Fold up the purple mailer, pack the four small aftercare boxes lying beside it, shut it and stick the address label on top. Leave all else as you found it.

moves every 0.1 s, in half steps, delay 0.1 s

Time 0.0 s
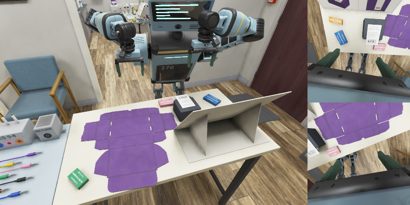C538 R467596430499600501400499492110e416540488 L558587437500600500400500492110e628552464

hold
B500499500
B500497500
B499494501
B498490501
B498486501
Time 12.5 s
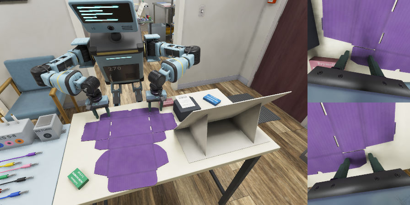C538 R422652411506600501402506484057e346595436 L497651422494600499401494485056e556589476

R519504502500500496500 L483504497501500502500
R514498502498500505500 L486498498502500495500
R510490502497500512500 L490488498502500486500
R512478503497500508500 L490480498
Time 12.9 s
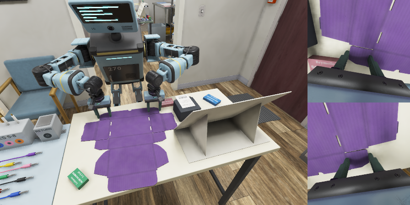C538 R424652411501600500401501484057e349595435 L496651422499600500401499485056e554588474

R515474504e516478497 L486474498
R517474503500498496500 L484474499
R515480504502498490500 L486478498499500507500
R498498501501500484500 L500500500498500514500
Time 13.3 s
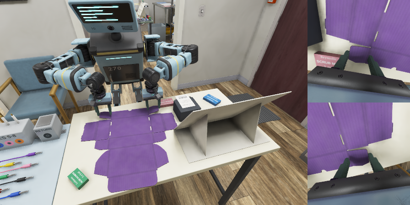C538 R425647411498600499401498484057e352591434 L494645422503600500401503485056e551585472

R484520499502500481500 L517522503496500520500
R486532498503500488500 L514534502498500514500e526516523
R499532498502500495500 L504530500e507512506
R507520501 L493518499e495510494
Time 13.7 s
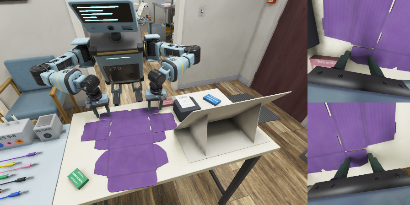C538 R423651411507600501402507484056e346594436 L496650422493600499401493485056e556588476

R512504503 L488504497e496500495
R512490503500500496500 L486490498500502504500
R510474502501500493500 L488474499499502507500
R517460503500498491500 L483460497498500510500
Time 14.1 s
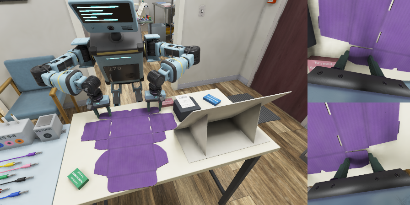C538 R424651411508600501402508484056e347595435 L495649422492600499401492485056e555588475

R522460505501498493500 L479460497
R529462506 L471464496
R535466508500500496496 L464466495500500504496
R542470509502500495500 L457468493
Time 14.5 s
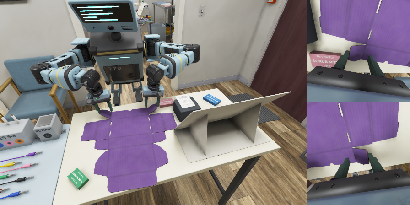C538 R428642412511599501402511484056e348592435 L491641421489599498402489485056e554585475

R544474508502500495482 L455474492498500505486
R543480507501500493500e524488495 L456480492499500507500
R542488505500500491484 L459488493498500510483
R540500506502500490500 L460502494498500510500
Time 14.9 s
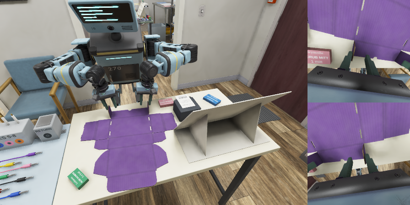C538 R437637413516599502403516484031e354589434 L482636420485599498402485485031e550583471

R541516507502500490497 L458516495498500510496e485506487
R538530506500500491500 L462530494499500507500
R534540506501500493500 L467538495499500507500
R523544502501500493500 L477544498500500509500
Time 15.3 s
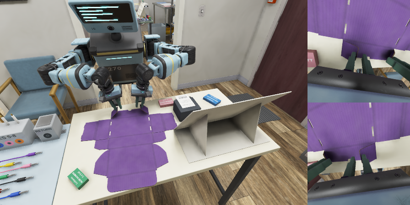C538 R446641415522597503404522484021e359592433 L473640419479598497403479486020e546585468

R513542500502500490500 L488544497499500512500
R504534500501500493500 L495536498
R499526503 L496526502
R488514508499500498500 L486514509
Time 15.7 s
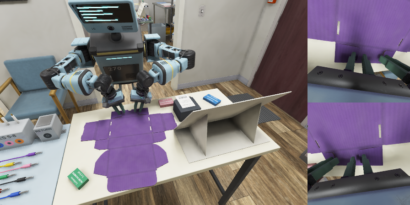C538 R449649415527596504405527484021e359599433 L470648418473596496405473486020e546591467

R474512514e469500505 L474514514
R466512516 L466514516
R466512516 L466514516
R466512516 L466514518
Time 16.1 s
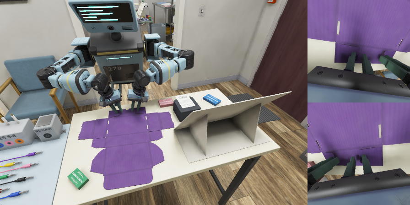C538 R444649418528596503405528484020e354598434 L465648421474596495405473486020e545591466

R466512516 L466512518
R466514516 L465512519
R466508516 L468508517
R469480510503500505500 L486480513502502499500e492478497
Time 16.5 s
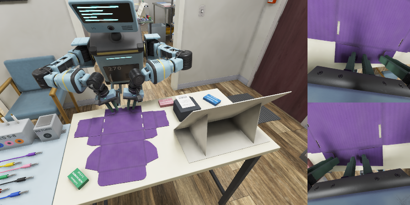C538 R437649421528596503405528484020e347599435 L459648424474596495405473485020e541590464

R473448499500500509500 L509446505502502495500
R464428479498500510500 L538428491501500493500
R449434462499500507500e480456509 L561436478501500493500
R444458440501500506500 L572458460501500493500
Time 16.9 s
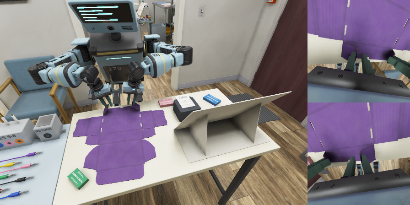C538 R429638419523597503404523484021e343593437 L463637424478597496404477486020e541584465

R447480423499500507535 L574478446501500493536
R453496414499500507500 L572496431501500493500
R462504409499500507500 L563506427501500493500
R475510408499500507500 L551512421501500493500
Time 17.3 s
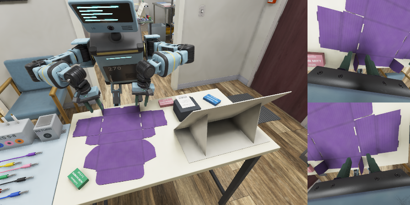C538 R418634402518598503403518484052e341589438 L479633411482598497403482486046e544582467

R487512405497500508500 L544512414501500493500
R494514401497500508500e565492483 L537514410501500493500
R499518403497500508500 L531520411500500491500
R502530413496500506500 L524534418500500491500
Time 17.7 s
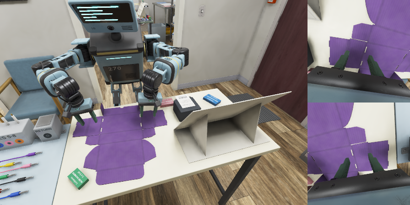C538 R415637381513599502402513484056e352589434 L488635392487599499402487486056e535585461

R503542430498500505500 L519542432499500494500
R502532457497500504500 L511532457
R502514481 L505514482498500496500
R502502495
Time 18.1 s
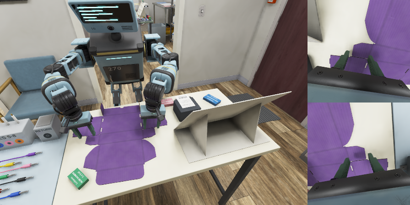C538 R415643368509600502402510484056e367592432 L492642380491600499401491486056e520589454

L497500499
hold
hold
R500528500499500503500 L499526498
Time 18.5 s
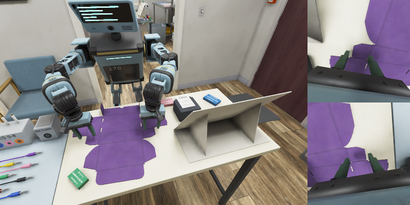C538 R416643368509600501402509483056e368592432 L492642380492600499401492486056e519589454

R502552499 L496550497
R504548498501502502500 L496548495
R504528500 L496528497499500498500
R508512503500500500500 L493510499
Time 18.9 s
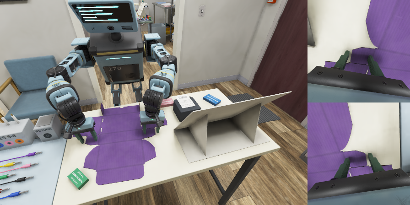C538 R416652368508600501402508484056e369596432 L491651379492600499401492486056e518593454

R512506503 L487506500
R515506504 L482504499
R517504503500500500500 L481502498501500502500
R515496504499500507500 L488496497503500492500
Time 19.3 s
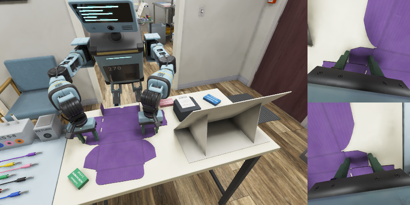C538 R417652368507600501402507484056e371597432 L490651379494600499401494486056e517594453

R512488503498500514500 L490488498503500483500
R512478503499498512500 L487478500
R515474504 L485474500
R518474505500500496500 L484474499
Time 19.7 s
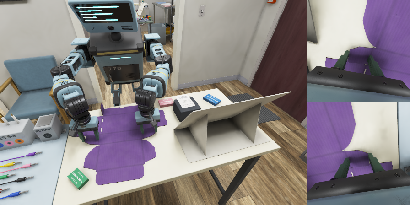C538 R418649368497600499401497484056e375594432 L489648379503600501401503485057e511592452

R515480504502500490500 L484478499499500507500
R498500501502498486500 L498498501498502514500
R484522499502498481500e458512495 L517522503498502519500
R486534498502500486500 L516534501498500514500
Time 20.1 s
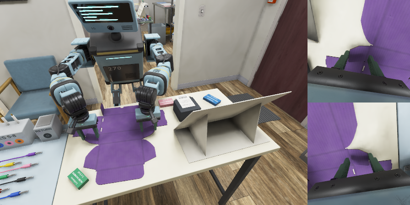C538 R418647368504600500401504484056e374593432 L489646379497600500401497486056e513590452

R497532499 L504532498
R510518502 L491520500
R512500501 L488502499
R512488501501500497500 L486488498500500504500
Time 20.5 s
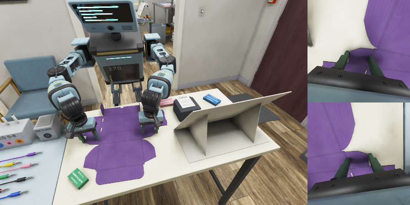C538 R418652368508600500402508484056e370596432 L490651379493600499401493486056e517594453

R512472501501500493500 L488472497499500507500
R517462503503498492500 L482462499499500507500
R522460505501498493500 L477460498499500507500
R529462506 L470462496
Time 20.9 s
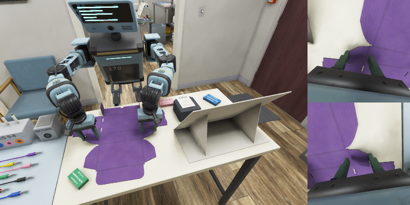C538 R419647368510599502402510484056e371594432 L488646379490600498402490485056e517592453

R536466507501500497496 L464466495499502503496
R542470509501500497500 L460470494500502504500
R544474508502500495486 L457474493500500504485
R543480507501500493500 L457480493499500507500
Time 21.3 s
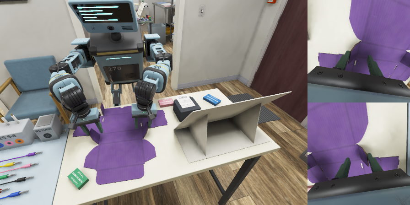C538 R427639370513599502402513484045e375591432 L480638378487599498402487486045e511588452

R542488505500498491484 L457488493500500509484
R540500506502500490500 L459502493498500510500
R543516507502500490496 L457516493497500508497
R538530506501500493500 L462530494499500507500
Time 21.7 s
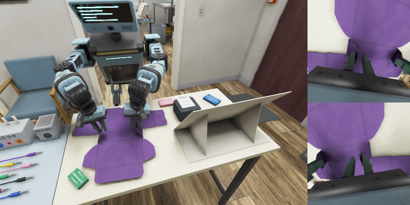C538 R436638371519598503403520485020e381591432 L471636376481598497403481486020e505588451

R533540505501500493500e515516500 L467540495501500506500
R523544502500500491500 L479544497500500509500
R513542500502500490500 L486542498498500510500
R504534500501500493500 L495534498497498508500
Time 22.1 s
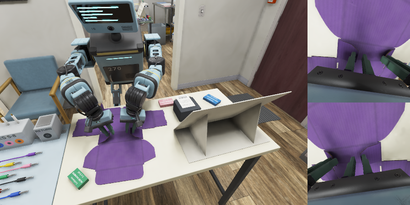C538 R443646372525597504405525484020e383595432 L465645375475597497404475486020e501593451

R500518500 L500520500499500503500
R491480500499500503500 L509480500501500497500
R480446500499500507500 L520448504501500493500e504460498
R460428508500500509500 L536428521500500491500
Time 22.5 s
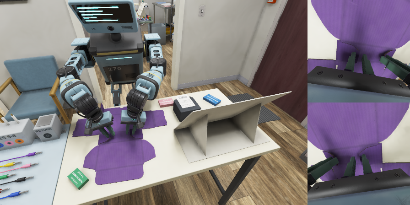C538 R442646372526597504405526484020e382597432 L465645375474597496404474486020e503595451

R441436521500500509500 L551436538501500493500
R429458537499500507500 L558458554503500492500
R428480549499500507540 L555478567503500492540
R422496554499500507540e397492511 L555494576501500493540
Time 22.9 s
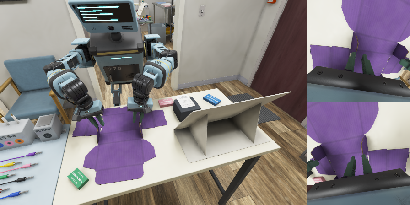C538 R429634378520598503403520484020e368590432 L476633385481598497403481486020e518585454

R422504556499500507540 L559502579501500493540
R417510545502500508533 L567508568503500492530
R410512529502500508500 L576510555504500494500
R405516513501500506500 L586516542504500494500
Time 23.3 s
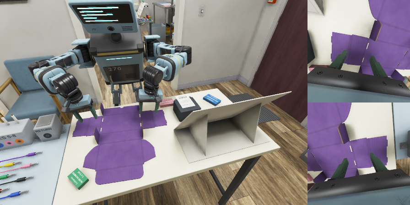C538 R411635388514599502402514484070e346590436 L490634400486599497402486486070e540583464

R409520505499500507500e439504526 L586520533503500492500e554500541
R440532504500500509500e466506516 L557532522501500493500
R478542504499500507500e487514506 L518542511501502493500
R495536503500500504500e496510502 L504536505
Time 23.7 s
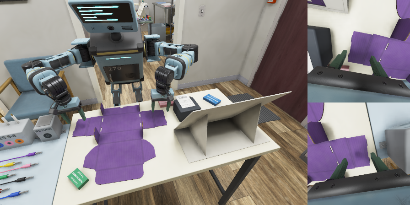C538 R395641390509600501402509484070e333591441 L504639407491600498401491485070e551584472

R500516500e500504500 L497514499501500497500
L500502500
hold
hold
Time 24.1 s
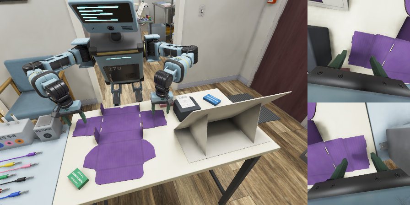C538 R395644390508600501402508484070e333593441 L504643407493600499401493486070e551586472

hold
R499524503 L498526501
R500546504 L498548501
R501546502 L498546501
R504528500 L495528498
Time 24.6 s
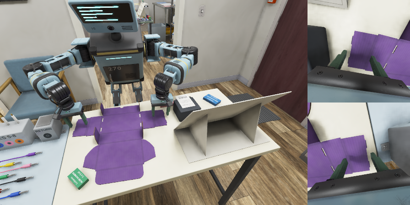C538 R395649391508600501402508484070e333595441 L504648407493600499401493486070e551588471

R510512502 L491514500
R514508502 L488506497
R517508503502500499500 L483506497
R519506502502500499500 L483504497
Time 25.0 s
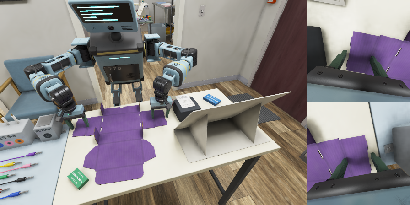C538 R396652391506600500401506484071e334597441 L503651407495600499401495485071e550590471

R514498502501500506500 L486496498502502495500
R510490502497500512500 L490488498502502486500
R510478502497500508500 L490478498
R513472505 L487474500
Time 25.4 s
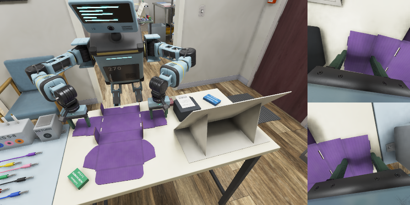C538 R397651391499600500401499485071e337595439 L502650406501600500401501486071e547588468

R518470505 L482470499
R517472503501498493500e504486498 L482472499499500507500
R500496500502498486500e482498508 L500496500498500514500
R481526498502500481500 L520524504497500517500
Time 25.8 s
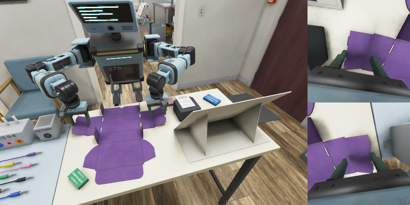C538 R399645391499600499401499485071e338592439 L500644406502600500401502485071e546586468

R483540497 L517538503499500512500
R496534497 L503534501
R507518501 L493520499
R512502503 L488502499
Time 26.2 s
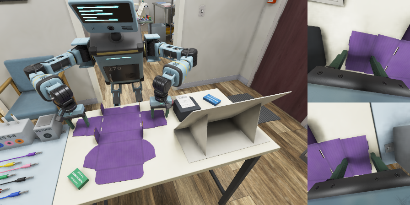C538 R396652391507600501401507485070e334596441 L503651407494600499401494486070e550590471

R512490503 L488488497
R507472501 L492470497
R512450503501498497500 L486450498
R518442505 L481442498e492468497
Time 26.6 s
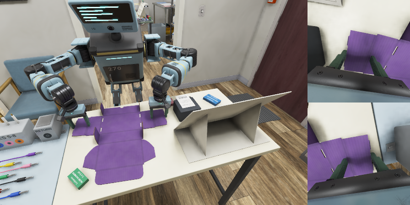C538 R397651391506600500401506485071e335595440 L502649406495600499401495485071e549589470

R517458503 L484458499
R512482501 L491482500
hold
hold
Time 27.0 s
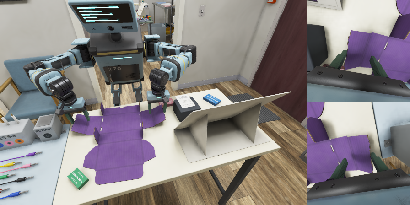C538 R399641392506600501401506484071e336592440 L500640406494600499401494485071e548584470

hold
R522468505e510482498 L476468496
R544440508e527464492 L455440492
R561434512 L439434491
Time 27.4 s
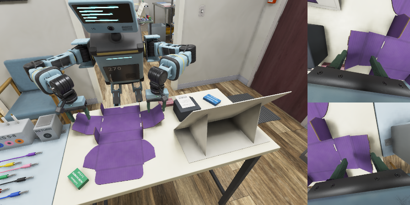C538 R401639392506600501401506484071e337591439 L498637406494600499401494485071e547583469

R568446513501500497490 L433446489499500503489
R569468510502500495500 L431468490498500505500
R566488509501500493481 L433488489500500509484
R564502510501500488500 L434504491499500512500
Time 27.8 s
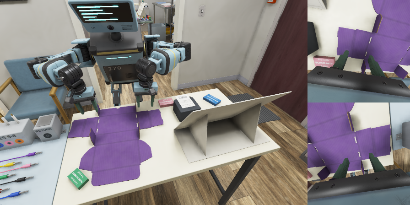C538 R417627394509600501402509484053e347585436 L482626404492600499401491486052e538578464

R564508510500500487500 L436508490497500512500
R555508510502500490500e528502494 L446508492498500510500
R536506505502500495494 L463506495499500507494
R485502496499500498500 L516502501501500502500
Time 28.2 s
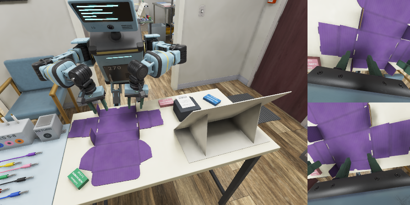C538 R429628396516599502403516485044e354586434 L470627402484599498402484486044e531580460

R433502489499500503500 L569502510501500497500
R410500487499500507500 L590500513500500491500
R408504488499500512500 L591502515501500488500
R414500487499500512500 L587498512501500488500
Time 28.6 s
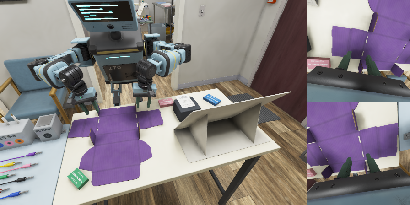C538 R416629394513599502402513484044e347587436 L483628404488599498402487486044e538580464

R423490487498500510500e460484514 L578490512502500490500
R455474492e480480509 L544480510e520486519
R489460501501502502500e501480502 L511472510e503484505
R517458503504510498500 L494466511502490499500e498476505
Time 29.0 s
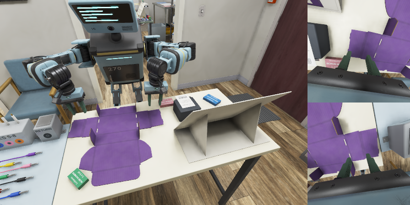C538 R403627392507600501402508484044e339585439 L497626406493600499401492485044e546579469

R530474508509520496500 L492478517504480500500
R543484511511526495500 L487480519503472501500
R547496511513530494534 L485490525504466503500
R550502512514532491500 L484494527504466503500
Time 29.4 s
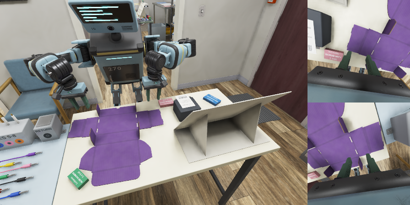C538 R408620394510599505401511498044e343582438 L495620410493600500404493472044e546575470

R549504510514534491500 L482498528504466503500
R547504511514534491500 L480500527504464503500
R547504511514534491500 L481502526504464503460
R547508511514534491500 L484502527505466502460
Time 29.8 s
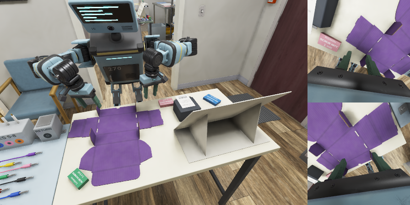C538 R420621396519597512405516528078e349583436 L490619416490600500417492445044e548574472

R549512510514532491500 L482502528505466502460
R546514509512532492500 L481502526504466503472e507490510
R544516508512532492500e512506497 L481504526504466503500e507490510
R544518508514532491500 L482504528504466503500e506492508
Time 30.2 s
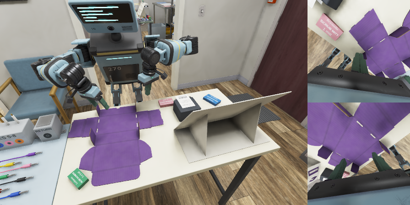C538 R431624399529595515416517552078e353586434 L486620423489599500434493425000e550573474

R544518508514534491500 L481506526504466503500
R544520508515534493500 L481508525504464503500
R545518508514532491500 L480510523505464502500
R545518508514532491500 L481512522505466502500
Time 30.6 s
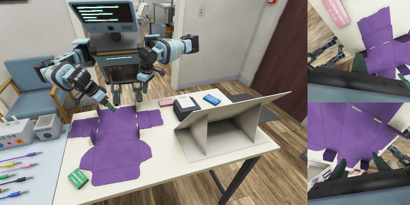C538 R441628401538591517433514573078e356588434 L482622428487599500457494410000e551572476

R541520507512534492500 L479516521504466503500
R536528505512534492500 L481516520504466503500
R529534504514532491500 L480518518504466503500e498494501
R519540502514532491500 L479520516504464503500
